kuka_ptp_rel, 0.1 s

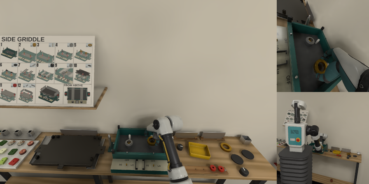R joints 27 7 94 24 -87 -25, 556 -216 77, 0 0 -100, 86 51 0, 49, tips 15 13 124, 24 76 125, 7 78 125, -10 42 56, -22 42 51. Torso joints 391. Base. Head -13 28. Camera 88 -25 680, 85 -20 -49, -23 -97 0

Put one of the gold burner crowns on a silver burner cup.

PTP_REL {A1 0.12, A2 -0.05, A3 -0.19, A4 -0.11, A5 -0.13, A6 0.28}
GRIP(34.8)
